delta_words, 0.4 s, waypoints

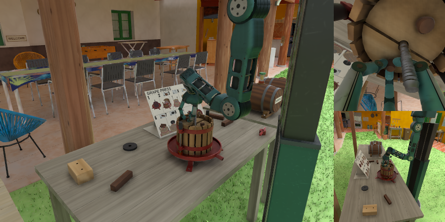R 102 426 1081, -17 98 13, -68 -3 -73, 14, tips 0 -13 151, 15 9 152, -14 8 152. Base. Camera 619, 0 34 94, 100 1 0

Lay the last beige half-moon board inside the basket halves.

R right 1 down 6 close 6t500515492i475487483m523489485
